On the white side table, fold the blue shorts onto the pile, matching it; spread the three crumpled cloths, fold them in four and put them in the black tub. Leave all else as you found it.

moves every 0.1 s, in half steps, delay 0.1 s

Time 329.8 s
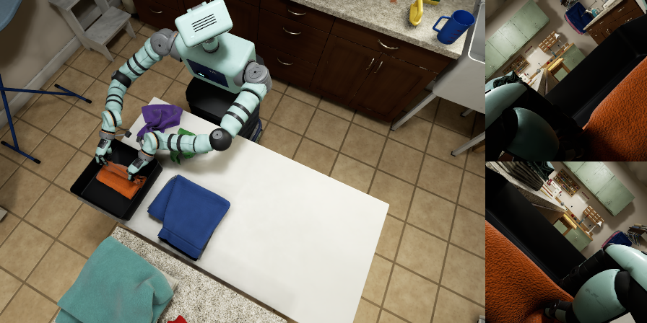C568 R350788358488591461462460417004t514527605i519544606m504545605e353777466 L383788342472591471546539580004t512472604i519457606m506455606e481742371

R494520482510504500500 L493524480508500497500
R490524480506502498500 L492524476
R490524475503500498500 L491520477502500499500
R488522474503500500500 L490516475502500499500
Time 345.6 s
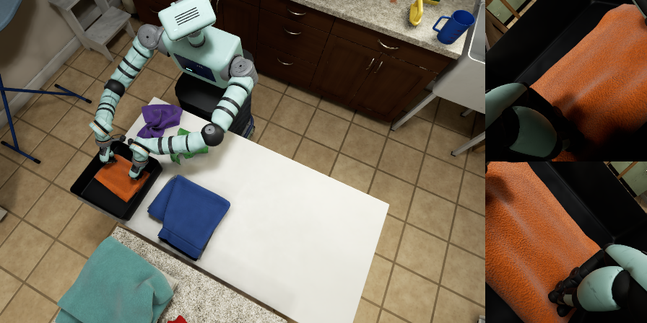C568 R355795366510599513459516410000t511547601i518538604m504532601e349773451 L387795351498598519550485585000t511459602i518463604m504461604e474738373

Rt507529479m501494496 Lm501512493
Rt507528480
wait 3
R502498503 L505498506
R504498505 L505498511
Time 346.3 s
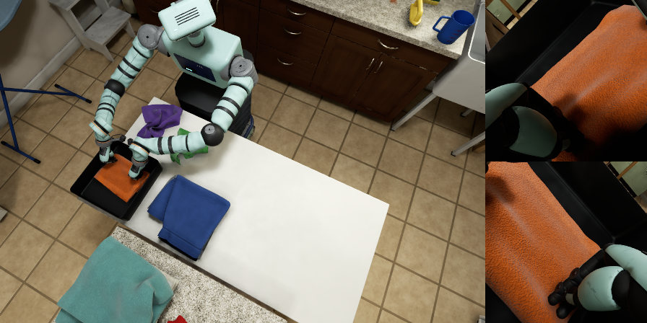C568 R355795366510599513459516410000t510549601i518537604m504532601e349773451 L387795351498598518550485585000t511459602i518463604m503461604e474738373

R505496506 L507496513
R504496509 L508496511
R504496509 L509496513
R506496508 L509496516
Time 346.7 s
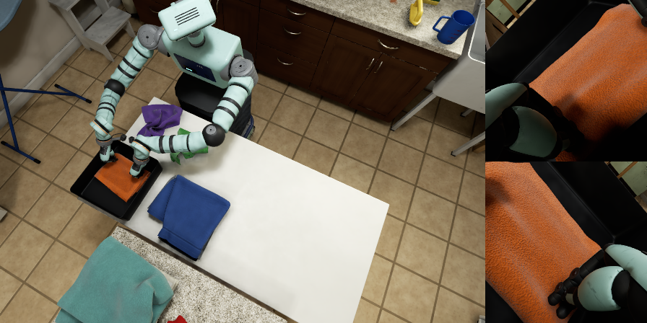C568 R355795367510599513459516410000t510549601i518537603m504532601e348774452 L388795353498598518550485586000t511459602i518463604m503461604e475738373

R506498508 L509498516
R506498508 L509498516
R506496508 L509496516
R505496506 L508496514
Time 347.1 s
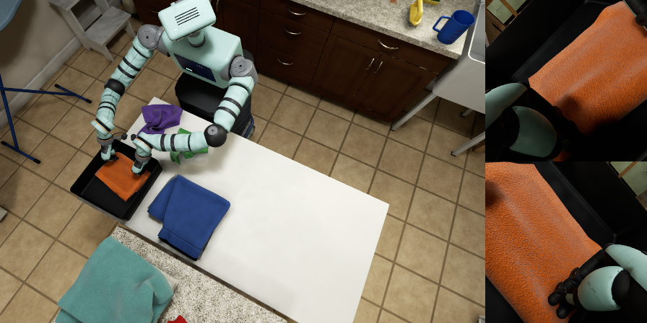C568 R356795369510599513459516410000t510549601i518536603m504532601e348774453 L390795356498598518550485586000t511459602i518463604m503461604e477737372

R505496506 L507496513
R505496506t507526481 L505496511
L505496506
hold
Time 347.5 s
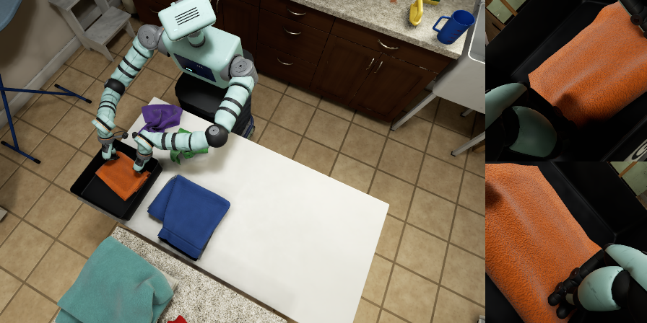C568 R357795370510599513459516410000t511549601i518536603m504532601e348775453 L391795358498598518550485586000t511459602i518463604m503461604e478737372

R501498502
hold
Lt502495498i500503499m500500499
Lt501498499i500501500m500499500
Lt500500499i501499500
Lt504473482i497521488m501511494
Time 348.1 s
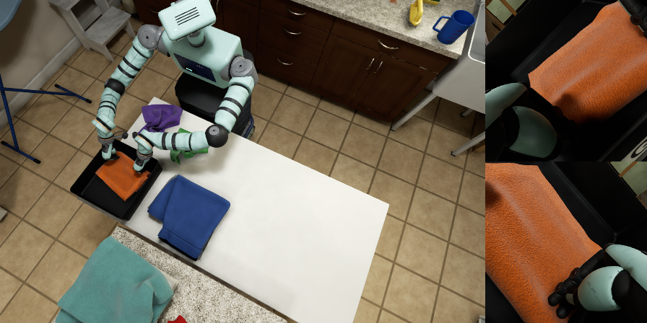C568 R357795370510599513459516410000t511550600i518536603m504532601e348775453 L391795358498598519550485585000t511461603i519460605m503460605e478737372

Lt506468478i496524485m501513493
hold
Li497521486
Lt507469479m501513492
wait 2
Rt507525482i497480487
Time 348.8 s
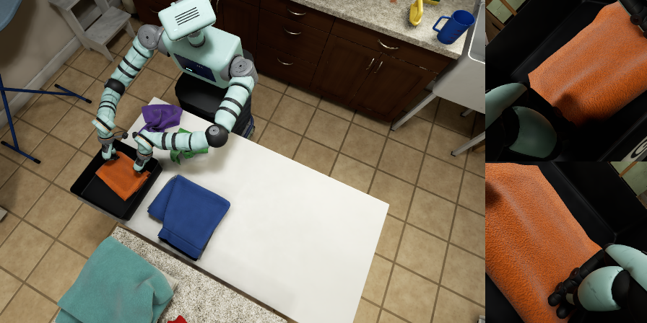C568 R357795370510599513459516410000t510550600i517536603m504532601e348775453 L391795358498598519550485585000t511458602i517464603m503460605e478737372

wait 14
L500480497495500504500
L498464494487500507500t507470480
L496460491486498508500
L493466487486500508500
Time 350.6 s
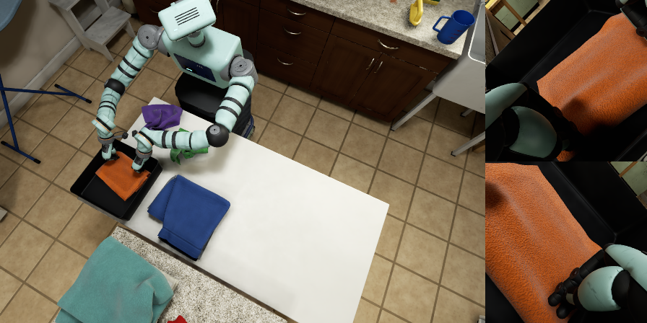C568 R357795370510599513459516410000t510550600i517536603m504532601e348775453 L390789356495599512550493587000t511458602i517464603m503460605e479734371

L492476481486500508500
L490486480484500509500t502497499i501500500m500501499
L487494475484500509500t501500500i501498501m500499500e492504503
L482498468483500510500t500502500i501497501
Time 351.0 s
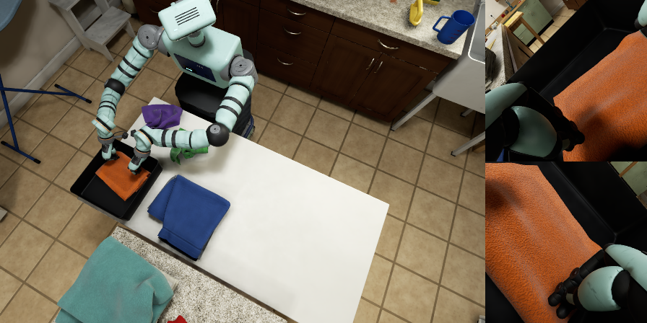C568 R357795370510599513459516410000t510550600i517536603m504532601e348775453 L386786350488599499550507586000t511459602i519461605m503459605e479734371

L479496464483500510500t500503500
L478498459483500510500t499504500i501498500m500500501
L476498456483500510500t499502500i501498501
L476498456481500511500t499501500i501498501
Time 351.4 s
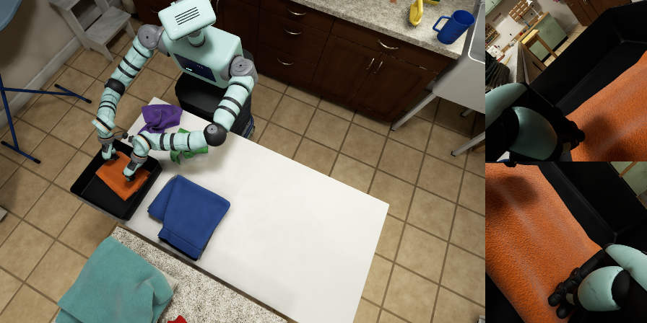C568 R357795370510599513459516410000t510550600i517536603m504532601e348775453 L380786340481597486549522585000t511461602i519461604m503459606e475737373

L478498459484500512500i501498501m499499500
L481498460484500509500t499501500
L482504458486500508500
L482512458489500508500i501499501
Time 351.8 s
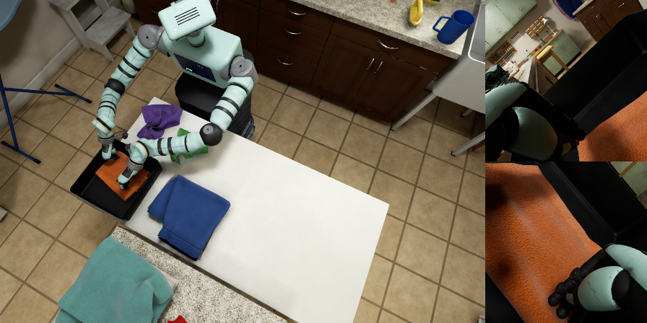C568 R357795370510599513459516410000t510550600i517536603m504532601e348775453 L376787331475594477547532582000t511460602i520461605m502459605e471741375

L483518463490500507500
L486520471489500505500
L493522483491500504500t499502500i501498501
L499520496495500504500
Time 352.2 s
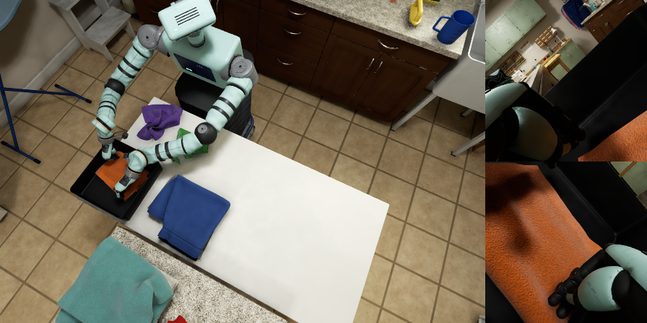C568 R357795370510599513459516410000t510550600i517536603m504532601e348775453 L372793324471591471546540579000t511461601i520461605m502459605e466745378

L503518500e489510508
L504518502
L502518503t498501500
L502516503t500495498i499505498m501504499
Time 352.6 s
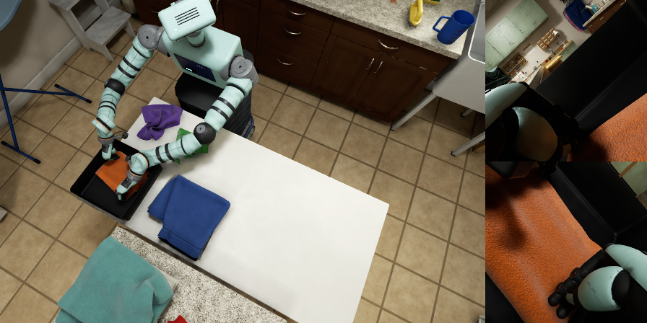C568 R357795370510599513459516410000t510550600i517536603m504532601e348775453 L372797324471591470546541579000t511461601i521460605m502459605e464748380

L504508502t502482491i497515493m501509496
L504502502t505470482i495522487m502513493
Lt505471481i496521487
Li499521486m503513492
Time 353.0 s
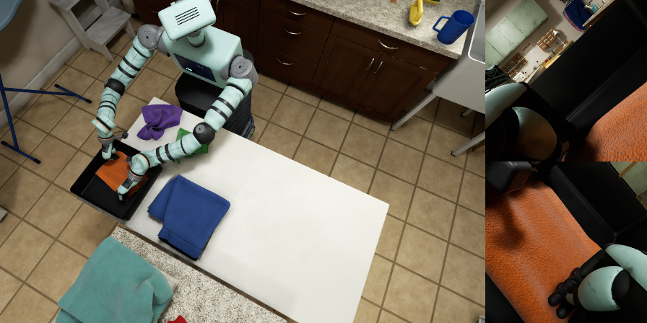C568 R357795370510599513459516410000t510550600i517536603m504532601e348775453 L372798324471591470546541579000t511455600i517465603m503459606e464748380

Lt506475483i498519487
Lm501514491
L506498505
L509498509
L511498512t506475483m501514491
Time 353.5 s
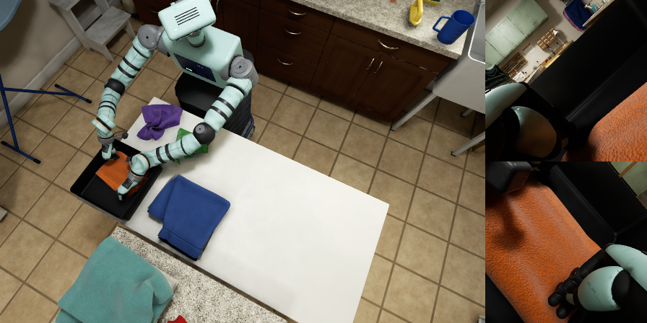C568 R357795370510599513459516410000t510550600i517536603m504532601e348775453 L372798324471591470546541579000t512454600i517466602m504459605e465749379

L511498512
L511498515
L511498515
L511498515
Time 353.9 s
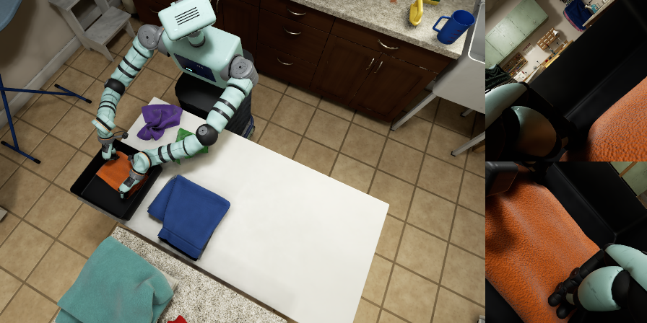C568 R357795370510599513459516410000t510550600i517536603m504532601e348775453 L374798327471591470546541579000t512454600i517466602m503459605e468749378

L511498515i497519487
L512498513
L512498513
L509498513
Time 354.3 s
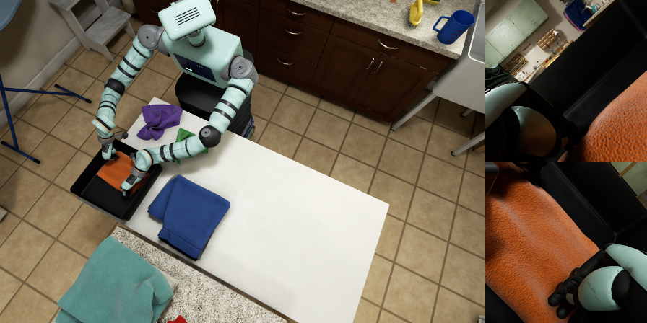C568 R357795370510599513459516410000t510550600i517536603m504532601e348775453 L376798329471591470546541579000t512454600i517466602m503459605e471749376

L507498510
L506498505
hold
L502498503
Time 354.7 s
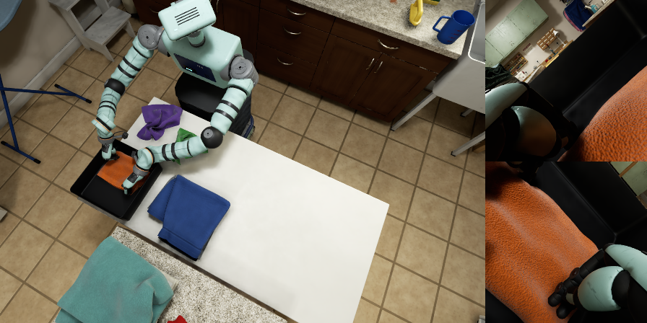C568 R357795370510599513459516410000t510550600i517536603m504532601e348775453 L377798331471591470546541579000t512454600i517466602m503459605e472749376

hold
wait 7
R501482502498500501500 L501480502502500499500
R501468502497500502500 L500460500504500499500e495472496
R503458500496500501500 L501446502506500498500
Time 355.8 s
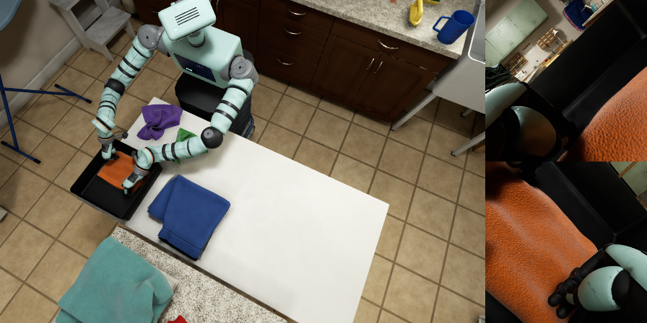C568 R357793370509599512459515410000t511550600i517536603m504532601e347774453 L377796331471591471546540579000t512454600i517466602m503459605e472746375

R500454500496500501500i497480487 L505440506508500494500
R500450500494500505500 L512436513511502492500
R499446498489500505500 L521436522514504492500
R498444497487500507500t502487504i500505502m499510504 L529436531514504492500t504482490i499512492m501509494e525452487
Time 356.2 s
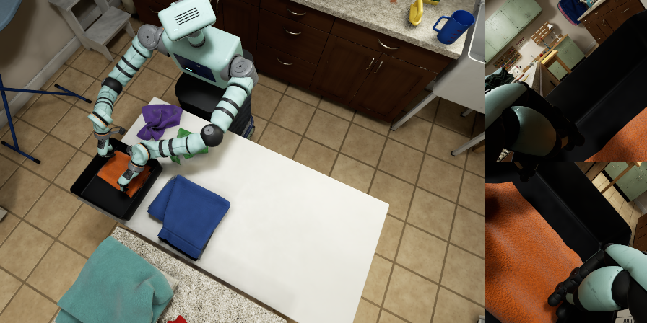C568 R356784369507599507458510410000t511550600i517536603m504532601e346770452 L378783333475594478548532582000t512454600i517466602m503459605e475737373

R496444495487500507500 L536438536514504492500t503488494i499508494m500507495e529450489
R495444496489500505500t502488504i500504501 L537442535514504492500t502493499i500504496m500505497
R496446498491500504500t501496502i500498499m499507503 L536444533513504491500t502500502i501500498m502503498
R496450498492498503500t501503499i500493497m499506502 L535450531511504492500t501507504i503496501m502501500
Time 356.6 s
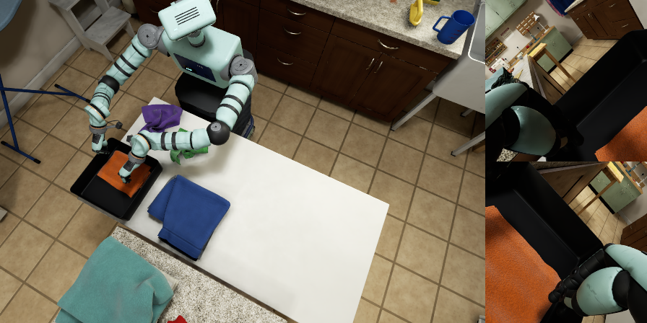C568 R355772368503600498458500409000t511546601i518540605m504533601e344765451 L385771340480597488552521583000t509454601i516464601m501458606e482727370

R494452499492498503500t501500500i501496499 L534456530511504495500t501508504i504496502m502502500
R494458499492498503500t500494501i501500500m499508503 L532462527511502495500i503497502m501502499
R497466500494498502500t499489503i500503501m499508504 L528470522508502494500t498511503i502496502m500501499
R498480501 L517480513t497510503
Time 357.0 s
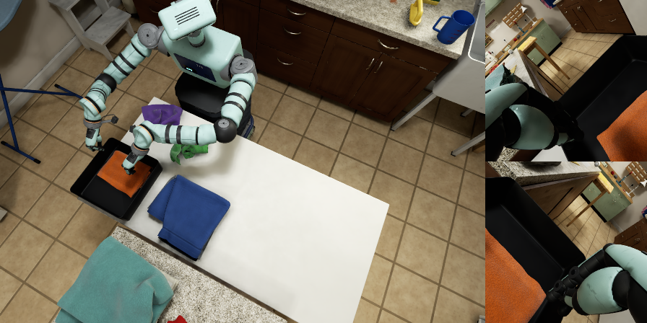C568 R353763367501600493460494409000t512547600i520540605m504535600e343761450 L392763346484599496555512583000t512455603i520461603m503457606e488721370

Rt498493503i500501499 L506492505
R501496502i501500499m498508504 Li502497501
Rt498493504i501500499
Rt498492504i501501499
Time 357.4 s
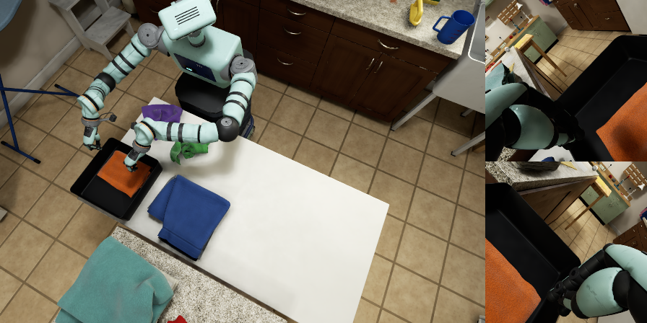C568 R353762367501600492460493409000t512546601i520540605m504535600e343761450 L393761347485599497555511583000t512455603i520460603m502457606e489720370

Rt498491504i500502499m498508505
Rt498490504i501503499 Li501498501
hold
Rt497490503
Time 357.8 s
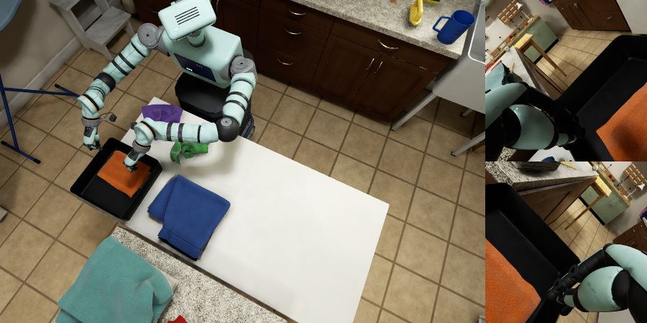C568 R353762367501600492460493409000t512545603i521541604m503536601e343761450 L393761347485599497555511583000t512456603i522459604m502458606e489720370

Rt497491502
hold
Rt496491502
Rt496492502
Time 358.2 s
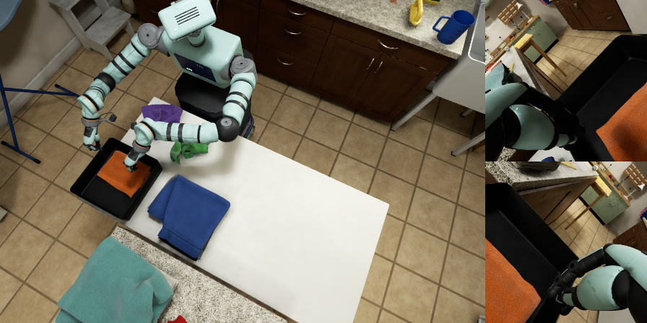C568 R353762367501600492460493409000t513545603i521542603m503536601e343761450 L393761347485599497555511583000t512457603i522458604m502458606e489720370

Rt496495502i500499500m499505503
hold
Rt496491502i501501500m499506503
Ri501502500
Li499500500
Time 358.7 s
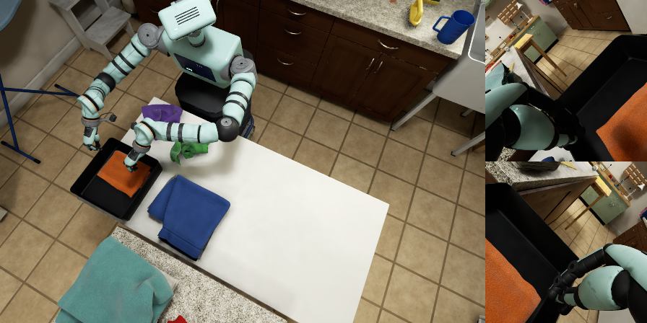C568 R353762367501600492460493409000t513545603i522541603m503537601e343761450 L393761347485599497555511583000t512457604i522458604m502458606e489720370

Rt496494502i500499500m499505503
Ri500499500
Lm500499500
Rt496492503i500502501m499506503
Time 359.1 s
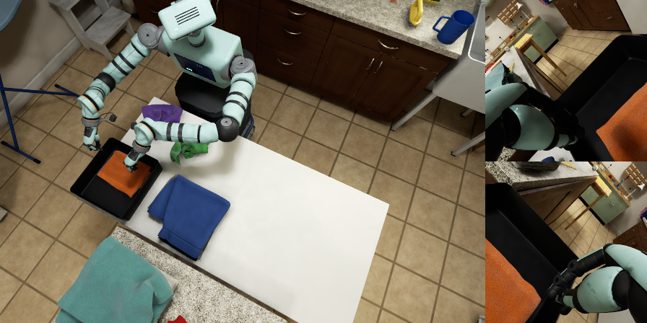C568 R353762367501600492460493409000t513545603i522541603m503537601e343761450 L393761347485599497555511583000t512457604i521458604m502458606e489720370

hold
Rt495491502m500506503
Li501500500
Rt495492502
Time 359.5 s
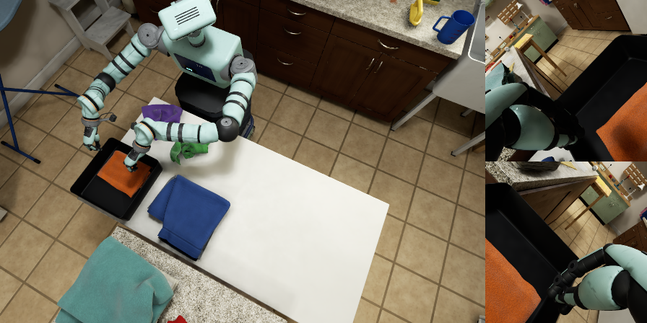C568 R353762367501600492460493409000t513545603i522542604m504537601e343761450 L393761347485599497555511583000t512457604i521458604m502458606e489720370

hold
Li500499500m500499501
Ri501501500
hold
Lt498507501
Lm499499500
Rt494492502
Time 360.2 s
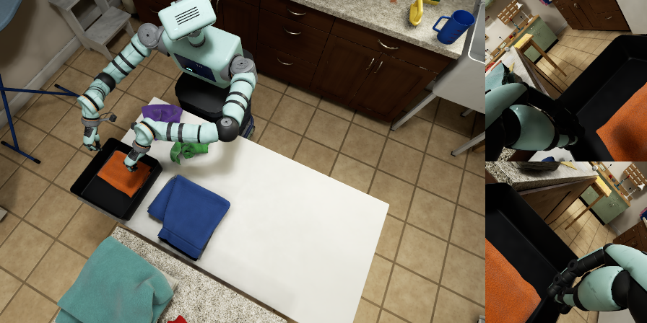C568 R353762367501600492460493409000t513545603i523543604m504537601e343761450 L393761347485599497555511583000t512458603i521458604m502458606e489720370

Lt498504501i500502500m499500500
Lt498503501
hold
Lt498504501i499500500
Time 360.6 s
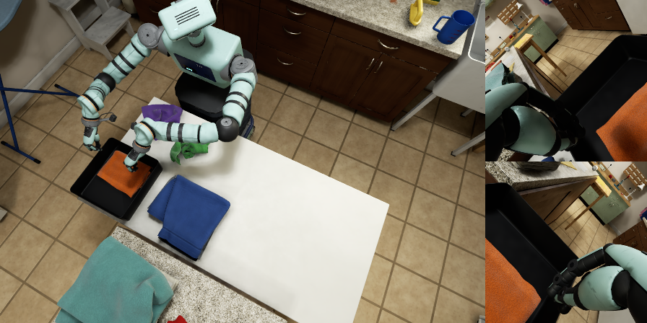C568 R353762367501600492460493409000t513544603i523543604m504537601e343761450 L393761347485599497555511583000t511458603i521460604m501459606e489720370

Lt498505501m501499500
hold
Lt498504501
Lt498503501i500501499m500501500
Lm500501500
hold
Lm500499500
hold
Ri501501500 Lt499503500
hold
Rt493492501 Lt499503500m500501500
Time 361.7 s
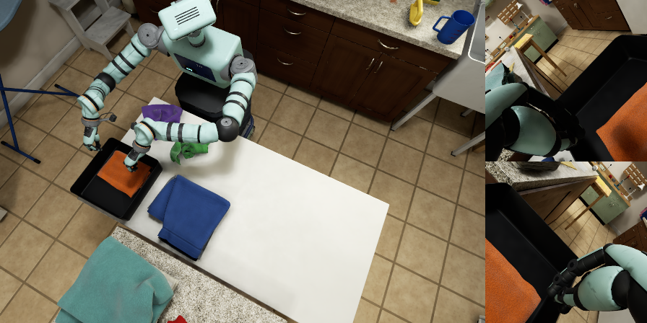C568 R353762367501600492460493409000t513544603i523543604m504537601e343761450 L393761347485599497555511583000t511459602i521460603m502458606e489720370

Ri501501501 Lt498502501
hold
Rt494494501i500499500m500504502
B496503500
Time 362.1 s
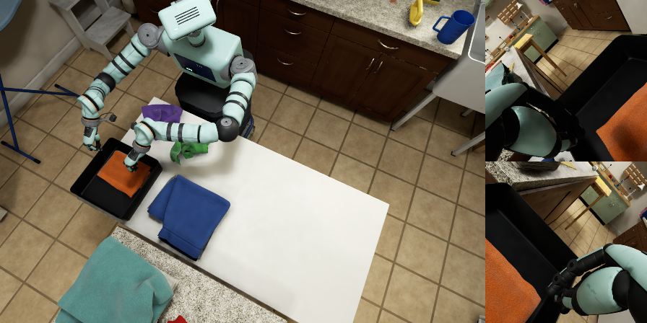C568 R353762367501600492460493409000t513544602i524543604m504537601e343761450 L393761347485599497555511583000t511459603i521460603m502459606e489720370

Lt499503501 B486510500
Lm500499500 B474519499
B464527499
B459531499
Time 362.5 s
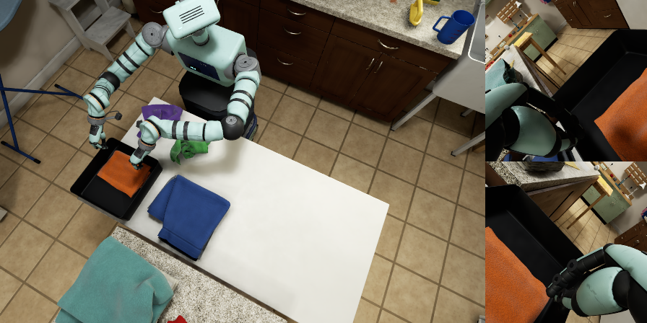C568 R363762372501600492460494409000t514544602i523542604m504537601e354761456 L404762353486599497556511582000t511459603i521460603m502458606e500720375

R510492503500500503500 Lm500500499 B460531499
Lt499502500m500501500 B465526499
R492506496 B475518499
B488509500
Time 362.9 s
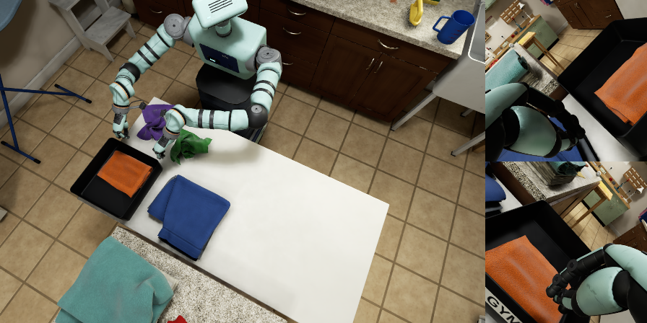C568 R382761382499600492459493409000t514544602i523542604m504537601e370761465 L423761362485599497556511582000t511459602i521460603m502459606e516721384

hold
hold
hold
hold
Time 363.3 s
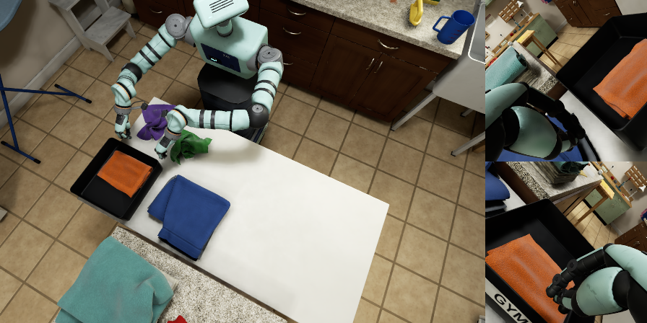C568 R380762381500600493459493409000t514544602i523542604m504537601e371761465 L421762361486599497556510582000t511459602i521460603m502459606e516720384

Ri499499500
hold
hold
hold
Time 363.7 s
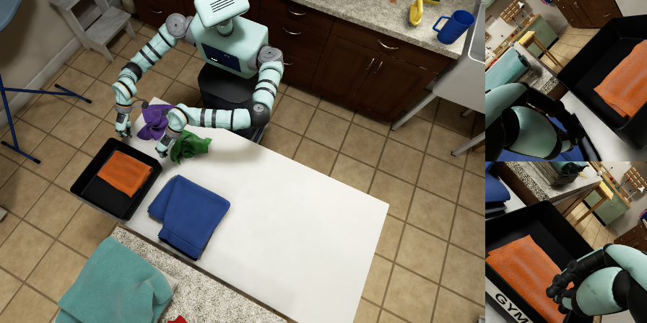C568 R381761382500600492459493409000t514544602i523542604m504537601e371761465 L422761362485599497556511582000t511459602i521460603m502459606e517720384

hold
R507496510500492503500i500498499 L507498503501500502500i499503499m500500499
R511496519501484504500t493490502i501503500m499509503 L511498505t499507502i500498501m500496500
R515496524502480506500t493478504i501513502m499516504 L512500506504500502500t498519503i501486503m499486501
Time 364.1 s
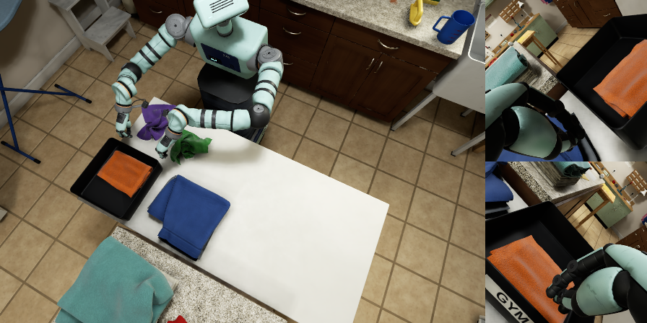C568 R382762384499600492465492407000t513544602i523542604m504537601e370762466 L422762362485599498556511582000t511460602i521461603m502458606e518720384

R515496524502478506500t493468503i500524501m499525503 L512500506505500504500t499529502i501474501m500475501
R518498524502476506500t495472502i499522500 L514500505505498504500t500528501i500475500m500477500
R522498526502474506500t499482499i498515499m500517500 L515500504505498504500i499483499m501484499
R523498528502474506500t501492499i498506500 L515502504505500504500t501508499i498492500m502493499
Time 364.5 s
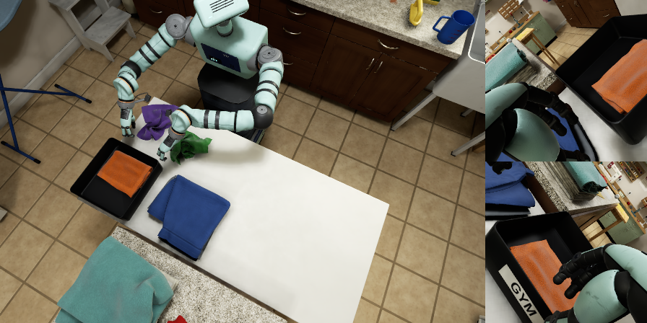C568 R386762389495600493483492402035t507515605i523565604m503562604e368763470 L425762363482598501555509583040t510488605i521435604m502434606e521721383

R524498530503472508500t502496500i498502501m500505501 L516502505505500504500i498497500
R528500532503470508500t502499500i497500501 L516502505505498504500
R529500531505468506500t502500500 L516502505505498504500t501500500i498499500
R529500531505468506500t502501500e500510507 L516502505505500504500
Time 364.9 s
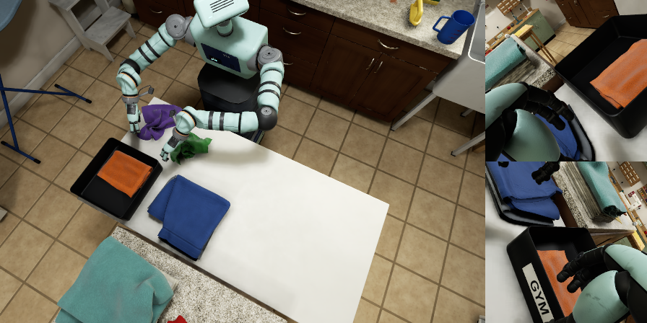C568 R391762395491599493506494400042t509512605i520567605m503567605e367764474 L428764364479598505554507584045t511490604i519432604m503432606e525722383

R531500532503468508500t502501500i499499500e502512506 L519504506505500504500
R533500533501468509500m500499500 L519504506506498505500t501499501i499500501
R536500533499466508500 L518502504506498505500t501500500
R538502532497466510500i499500500 L516502505505500504500
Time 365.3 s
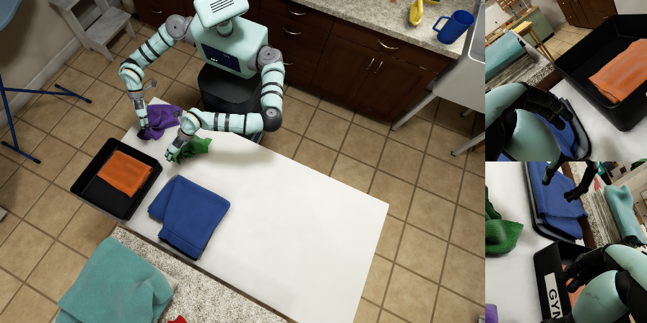C568 R398763402486599491531496405041t511512605i519566605m503566605e366766476 L431765365476597509553505585045t512490605i518431605m503432606e530724382

R538502532497468510500t501501500 L517502507505500504500t501500500
R541504530497468507500e508518504 L517502507505500504500
R543504528497468507500t501501500e513520501 L516502505505498504500
R543504526496470508500e510518497 L516502505506498505500
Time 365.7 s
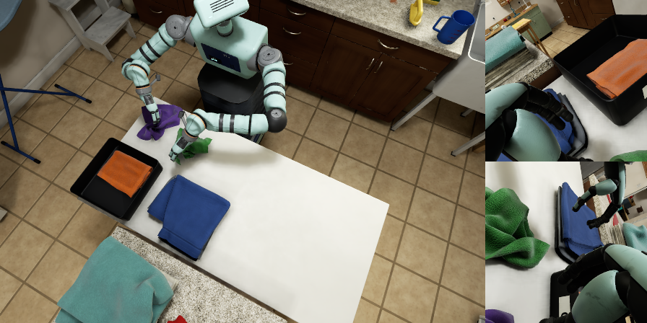C568 R406764408482597484553496416040t512513605i518566605m503566605e367769478 L435766366473595513552504585045t513490605i518432606m503432606e534724382

R543506526496472508500e510516497 L516504505505500504500
R542506524497472507500e511514495 L515502504505500504500
R541504522497474507500e511510495 L514500505505500504500
R540506521497476507500e511510492 L514502505504498502500
